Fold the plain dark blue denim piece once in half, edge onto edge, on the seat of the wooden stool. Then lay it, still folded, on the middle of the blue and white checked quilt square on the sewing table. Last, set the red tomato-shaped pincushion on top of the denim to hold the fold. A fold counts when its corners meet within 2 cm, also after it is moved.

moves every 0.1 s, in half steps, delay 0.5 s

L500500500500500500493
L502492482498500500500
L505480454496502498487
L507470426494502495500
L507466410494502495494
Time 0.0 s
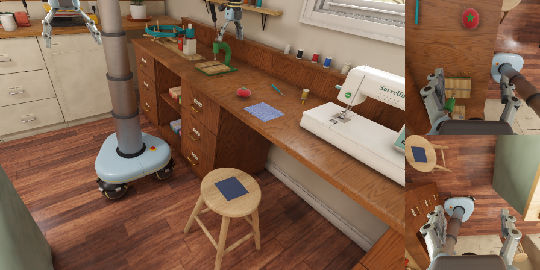C535 R412544420499600500416500446104e372513483 L541565557501600500416500445104e500500625

L507462404494502497500
L507460404494502497493
L507462404494502495500
L509462404494504495493
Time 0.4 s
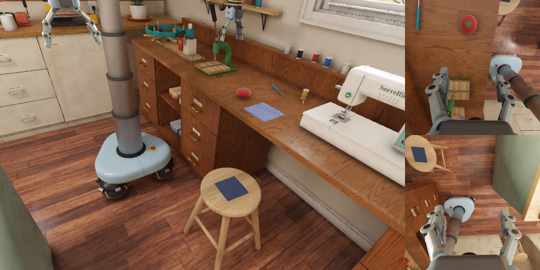C535 R413544420499600500416499446104e372513483 L542562550502600498416500446091e500502622

L509460404494504495500
L507460404494502495493
L507462404494502495500
L509462404492502495492
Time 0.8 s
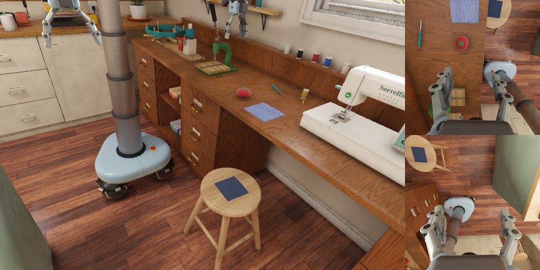C535 R413544420499600500416499446104e372513483 L544554530504600493415500447079e498510602

L509460404492502497500
L507460406494502495492
L507460406494502495500
L507462404492502495493
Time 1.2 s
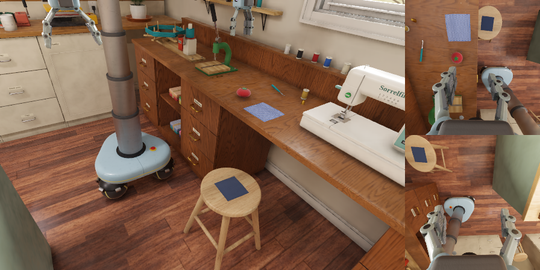C535 R413544420499600500416499446104e372513483 L546546509506599490414500449066e497511580

L509460404492502495500
L509460406492502495493
L509460406492502495500
L509462406492502495493
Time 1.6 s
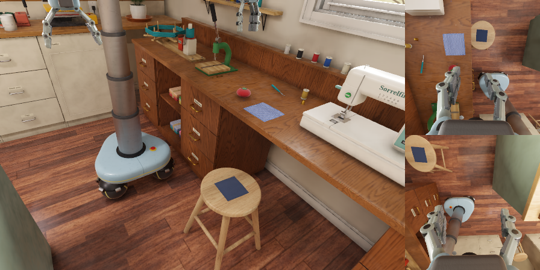C535 R413544420499600500416499446104e372513483 L548537489508599485413500450052e496506559

L509464412
L508468422492500495500
L507478446
L504490478496500498500
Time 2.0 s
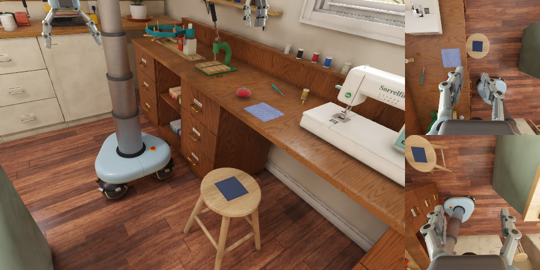C535 R413544420499600500416499446104e372513483 L550529468510598481412500452039e495494542

hold
hold
hold
hold
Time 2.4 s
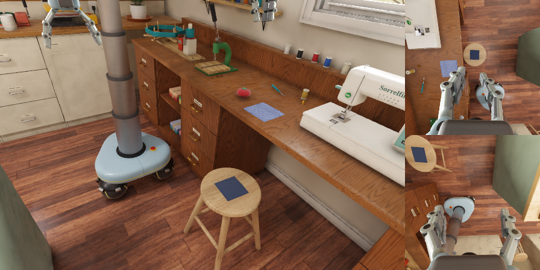C535 R413544420499600500416499446104e372513483 L551522450513596477412500453033e496476528

hold
R498502502 L500502502
R500508502e500510500 L500510502e500510500
R500516502e500520500 L500516500e500518500
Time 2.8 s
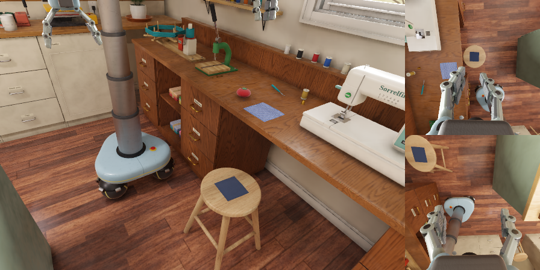C535 R413544420499600500416500446104e372513483 L552521449513596476412500453033e496472526

R500524500e500526500 L500522500e500526500
R500528500e500530500 L500528500e500530500
R498534500e500536500 L498536502e500538500
R498540502e500540500 L500540502e500542500
R500546502e500542502 L500546500e500542500
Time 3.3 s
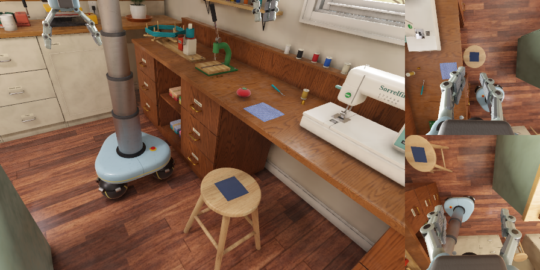C535 R412545420500600500416500446104e372514483 L552522449513596476412500453033e496473526

R500552500e500544502 L500550500e500542500
R500548500e500544502 L500548500e500544500
R500544502e500544500 L500544502e500546500
R500540502e500542500 L498540502e500544500
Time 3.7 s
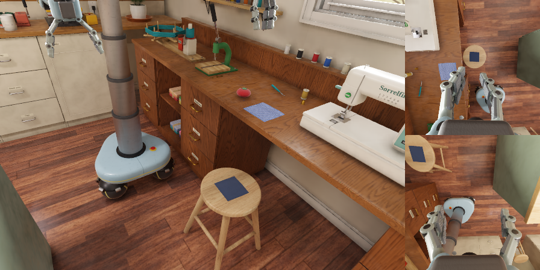C535 R412552420499600500416500446104e372520483 L552529449513596476412500453033e496479526

R498540502e500540500 L498540502e500542500
R498536500e500540500 L500536500e500540500
R500538500e500542498 L500538500e502542500
R500540500e500542500 L500540500e502544500
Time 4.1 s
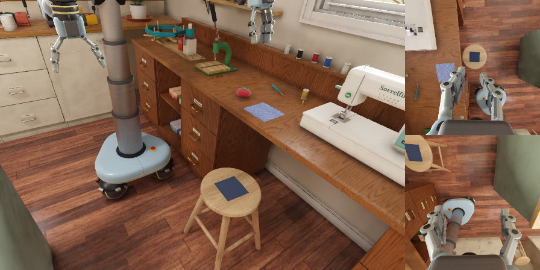C535 R412562420499600500416500446104e372530484 L552539449513596476412500453033e496489526

R500540502e500542500 L500540502e500544500
R500538502e500540500 L500538502e500542500
R500538500e500540500 L500538502e500542500
R500538500e500540498 L498538500e500542500
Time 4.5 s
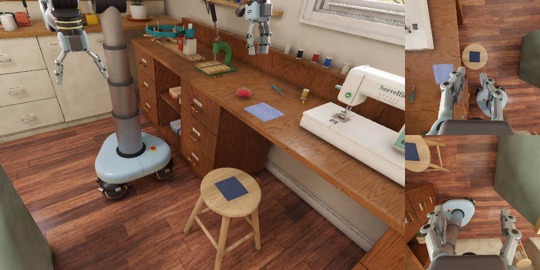C535 R412571420499600500416500446104e372539484 L552548449513596476412500453033e496498526

R500540500e500542500 L498538500e500542500
R500540502e500542500 L500538500e502542500
R498542502e500542500 L500540502e502544500
R498542502e500542500 L500540502e502544500
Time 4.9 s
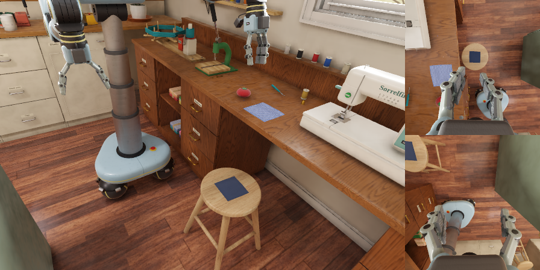C535 R412580420499600500416500446104e372548484 L552557449513596476412500453033e496507526

R498544502e500542500 L500540502e500544500
R500544502502500500500e500542500 L500538500e502544500
R500544502e502542498 L498538500e502546500
R498544502e500542498 L498540500e500546500
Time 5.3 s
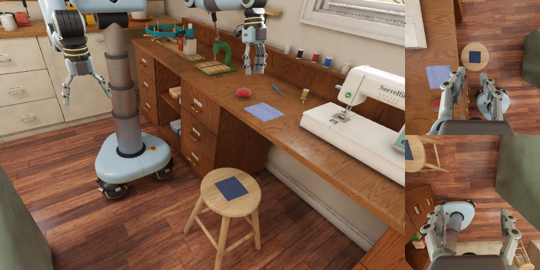C535 R413589420499600500416500446104e372556484 L552565449513596476412500453033e496516526

R498544502500500502500e500542500 L500540502e502544500
R498544502502500502500e502542500 L500538502e502544500
R500546502e500542500 L500538502e502546500
R498546502e500544500 L500540500e502546498
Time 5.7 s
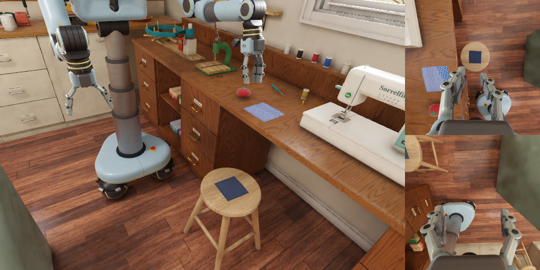C535 R412598421499600501416500446104e372565484 L552574449513596476412500453033e496526526

R498548504502500500500e500546502 L500540500e502546498
R498548504e500546500 L500538500e502548498
R498548504502500502500e500546500 L498540502e502550500
R498550504e500544500 L498542502e502548500
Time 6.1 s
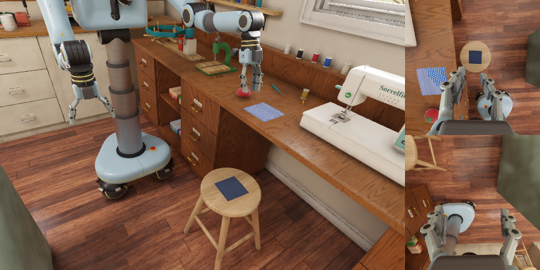C535 R412608421498600502416499446104e372574484 L552583449513596476412500453033e496536526

R498548504e500542500 L500538500e502544498
R498546504502500500500e500542500 L500536500e502544498
R498546504e500542498 L500536502e502546498
R498548504502500502500e500542500 L500538502e502546498
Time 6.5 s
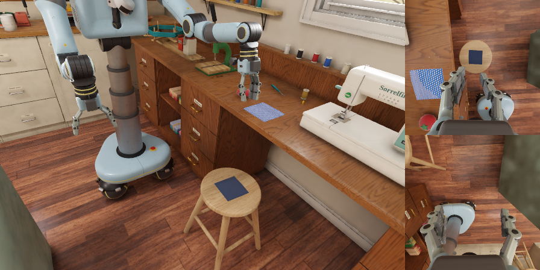C535 R412619421498600503416500446104e371584484 L552591449513596476412500453033e496546526

R498550504502500502500e500542500 L500538500e502546498
R498550504e500544500 L500538500e502548498
R498550504502500500500e500546500 L498540500e502548498
R497550506504500502500e500544498 L498538502e502548498
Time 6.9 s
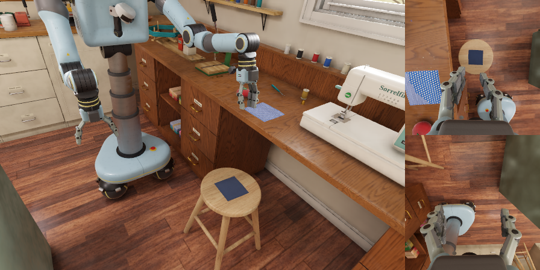C535 R411629422497600504416500446104e371593484 L552600449513596476412500453033e496557526

R497550506e500544498 L500536502e502548498
R498548504502500502500e500544500 L500534500e504548498
R498544504e500546498 L500532500e504548498
R498536504502500500500e500544498 L498526500e504546496
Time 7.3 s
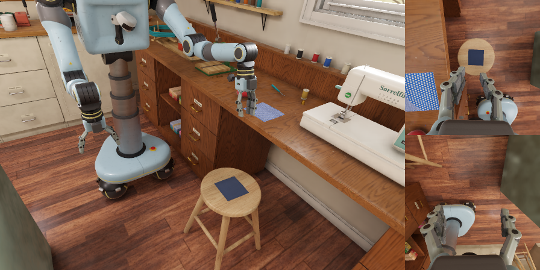C535 R411640423496600505416499446104e371602484 L552608449513596476412500453033e497567526

R498526504502500500500e500532498 L500518502e504534498
R498518502e500518498 L500510500e502518498
hold
hold
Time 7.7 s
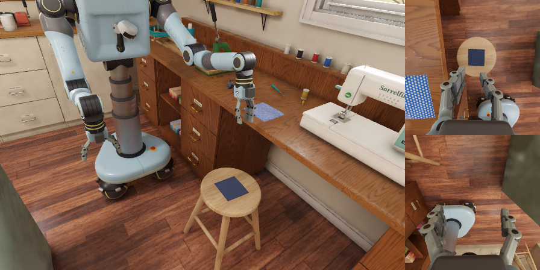C535 R410651424494600507416499446104e371612484 L552617449513596476412500453033e497577526

hold
hold
R500502502
R498508502e500506500 L498506502e500508500
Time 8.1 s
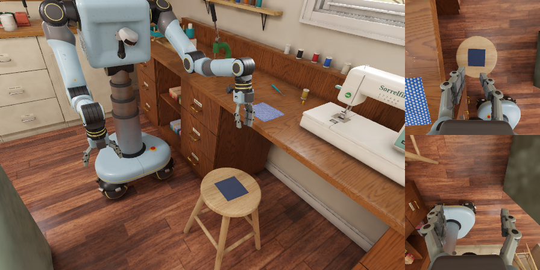C535 R410657424494599509416500446104e371619484 L552621449513596476412500453033e498585525

R500516502e500516498 L498516502e502520500
R500526500e502528498 L500528502e502532500
R500536502502500500500e502536498 L500536500e504540498
R498550504502500502500e500544500 L500542500e502548498
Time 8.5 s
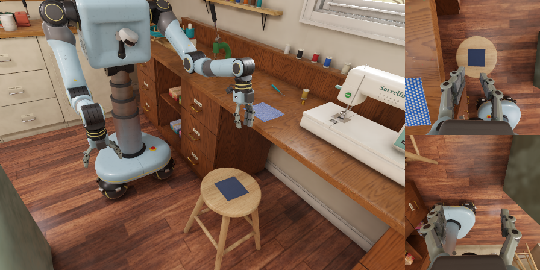C535 R410657424494599509416500446104e371619484 L552621449513596476412500453033e498585525

R495564506504500502500e500548502 L500548500e502552498
R493572509506500503500e498550504 L500552502500500502500e502554498
R493568509504500502500e498550504 L500550502e502554498
R493562509504500502500e500548504 L500544500500500500500e502552498
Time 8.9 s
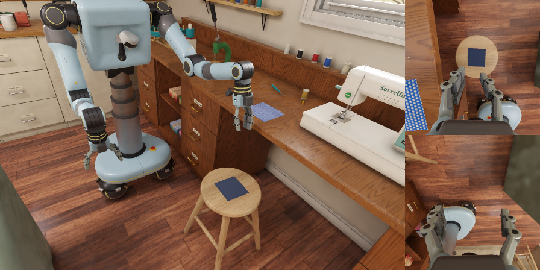C535 R410662424494599509416500446104e371622484 L552625449513596476412500453033e498589525

R495558508504500502500e500546502 L500542500e502552496
R495556508504500502500e500548502 L498538500e502552496
R495558510504500502500e500548502 L498540502e502552496
R493556509504500502500e500548502 L500538502e504550496
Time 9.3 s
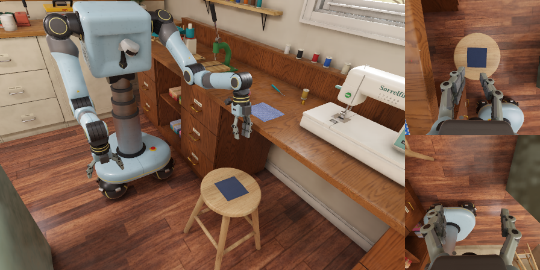C535 R409676426492599512416500446104e371632484 L552636449512596476412500453033e498600525

R493560511504500502500e498548504 L500542502e504550496
R493560509504500502500e500548502 L500542500e504550496
R493558509504500504500e500548502 L500540500e504550496
R493556509504500504500e500548502 L500538500500500500500e505550494
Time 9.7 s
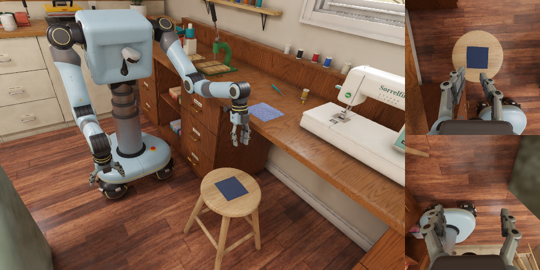C535 R408689427490598515416500446104e371642485 L552645449513596476412500453033e499611525

R493560513506500503500e498548502 L500540500e504552496
R493560513506500503500e498548502 L500540500e504552496
R491562513506500503500e498548504 L500542500e504552496
R493558513504500502500e498548504 L500538502e504552496
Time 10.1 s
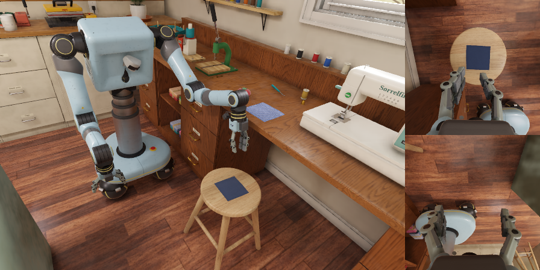C535 R406702429488598518416500446104e370652486 L552655449513596476412500453033e499623524

R491560513506500505500e498548504 L500540502e504552496
R491562513506500505500e498548504 L500540500e504552496
R490562515506500503500e498548504 L500540500e505552494
R490558515506500503500e495548506 L500538500e505550494
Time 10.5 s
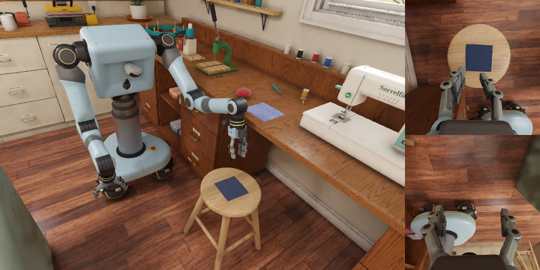C535 R405715432485597522416500446104e370663486 L552663449513596476412500453033e500634524

R490558515506500503500e497548506 L500538502e504550496
R490560515506500505500e497548506 L500538500e504552496
R488564517506500505500e497548506 L500538500e504552496
R488562517506500505500e497548506 L500538500e504552496
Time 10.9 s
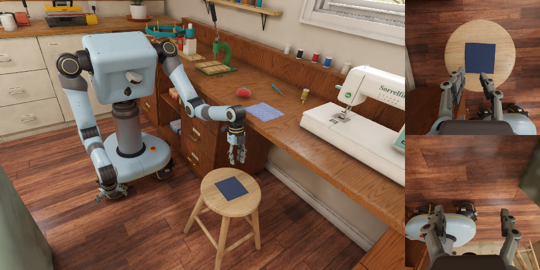C535 R403728435483595526416499446104e370673487 L552672449513596476412500453033e501645523

R488556517506500503500e495548506 L500534500e507550495
R490546515504500502500e495548506 L500526500e507548493
R493534511504500502500e497538506 L500518500e507540495
R495520508e500522502 L500508500e504524496
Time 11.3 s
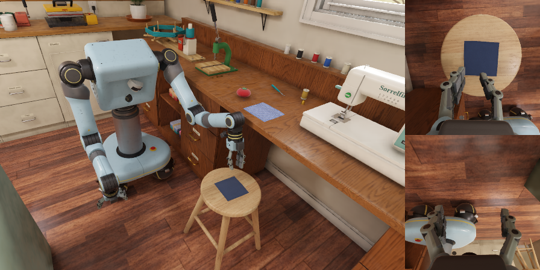C535 R401741438480593530416500446104e369683488 L552681449513596476412500453033e502657522

R498508502
hold
L500502500500500500500
hold
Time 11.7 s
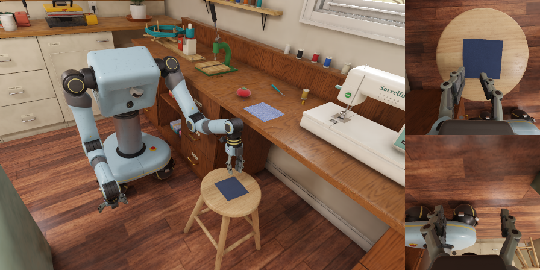C535 R398753442478592533416499446104e368693489 L552688449513596476412500453033e503668521

hold
hold
hold
hold
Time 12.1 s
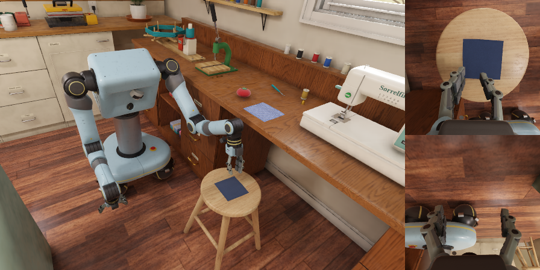C535 R398754442478592534416500446104e368696489 L552688449513596476412500453033e504670521

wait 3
L521512488514500505500
L542526478527500513500
L540536478529500515500
L529542487527498513500
L517538492521500510500
L508518497
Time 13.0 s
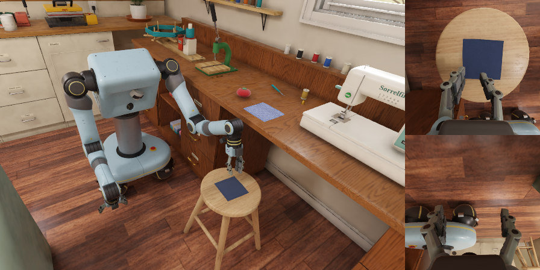C535 R398755442478591534416500446104e368696489 L552688449512597477412500453033e504670521

L502502500502500500500
hold
hold
L502514500
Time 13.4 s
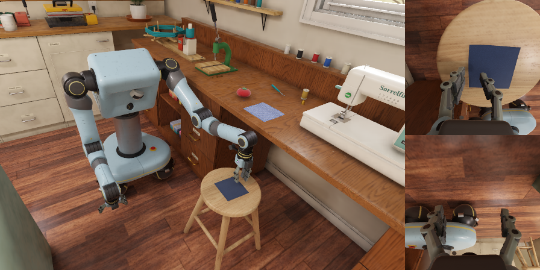C535 R398755442478591534416500446104e368696489 L560697445501600498412500453033e510653509

L502528500
L502532500
L500524500
hold
L500514502
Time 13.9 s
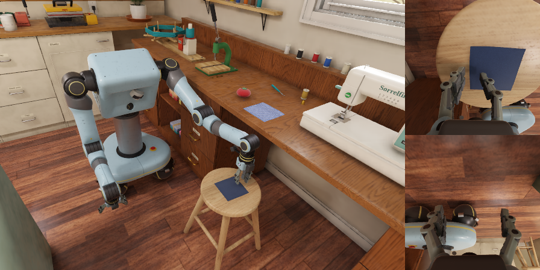C535 R398755442478591534416500446104e368696489 L561698444500600500412500453033e511647507

hold
hold
L500510502
L500506502502500500493
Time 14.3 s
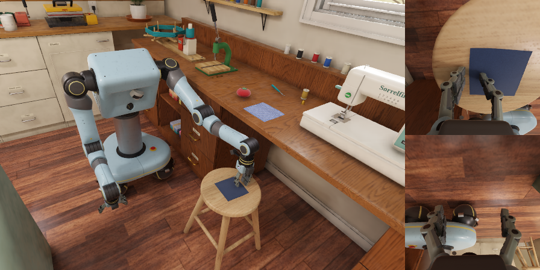C535 R398754442478592534416500446104e368696489 L561703444500600500412500453032e511647507

L498506502
L496506500500500500487
L494506499
L492506499500500500492
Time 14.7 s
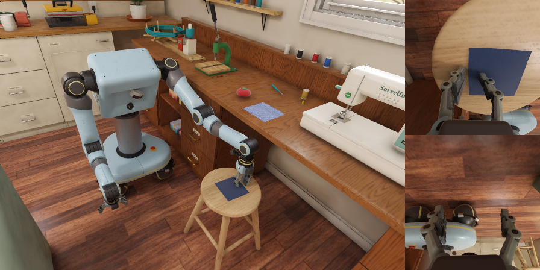C535 R398755442478592534416500446104e368696489 L561703444500600500412500453032e511647507

L490506497
L492506497502500500493
L492506497
L492506499
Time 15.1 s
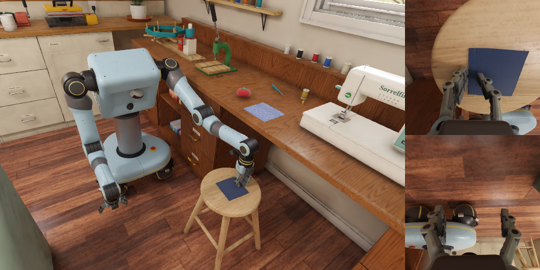C535 R398755442478591534416500446104e368696489 L561703444500600500412500453019e511647507

L490506499500500500495
L490506497
hold
hold
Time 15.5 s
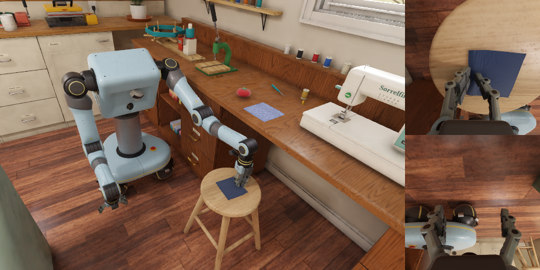C535 R398755442478591534416500446104e368696489 L559703443500600500412500453006e510648506

hold
L492486497505500490500
L485466492512498481500
L473448485515496473500
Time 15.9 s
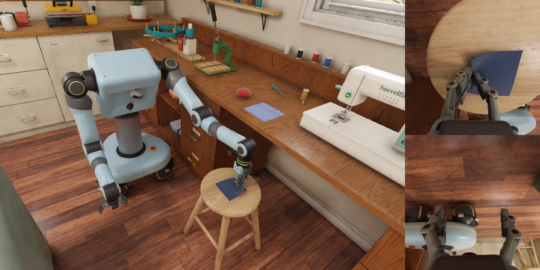C535 R398755442478591534416500446104e368696489 L558703443501600500412501453003e509649506

L462446482517494472500
L454460477519492470500
L450476475517492472500
L450502475514494477500
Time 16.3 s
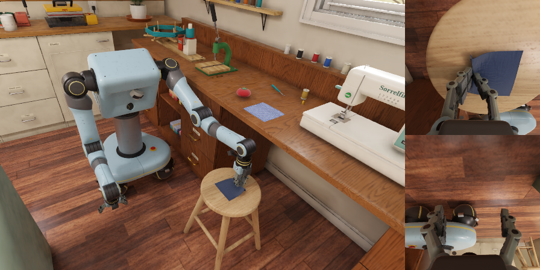C535 R398755442478591534416500446104e368696489 L558702442503600501412503453002e508650506

L456522478512494483500
L466534483
L475534487500498498500
L488530495
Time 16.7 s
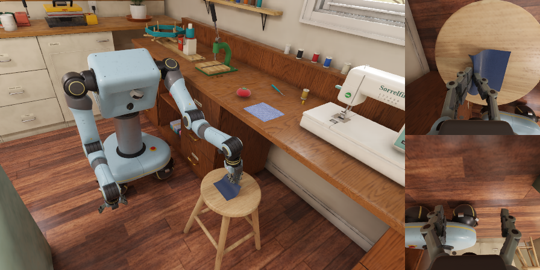C535 R398755442478591534416500446104e368696489 L550692438523596513417526451002e498650499

L496520500
L500510500
hold
hold
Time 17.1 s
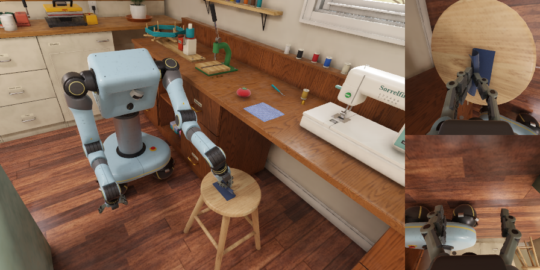C535 R398755442478591534416500445104e368696489 L541696434534591523423541450002e489647494

hold
L500500502
L502494504
L505486509
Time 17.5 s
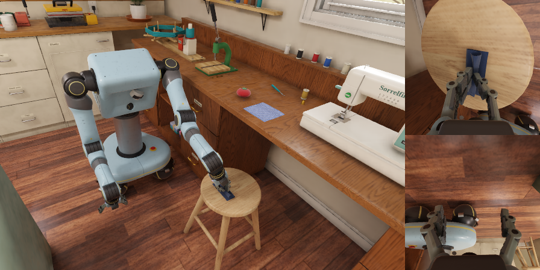C535 R398755442478591534416500446104e368696489 L540701433534591522423540450002e489647493

L509486513
L512492519
L510502519
L507512513
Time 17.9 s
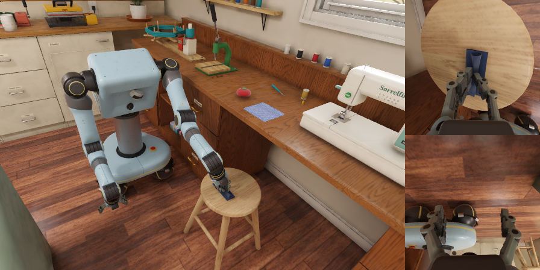C535 R398755442478591534416500446104e368696489 L540700433533592522423540450002e489647493

L503514506
hold
hold
hold
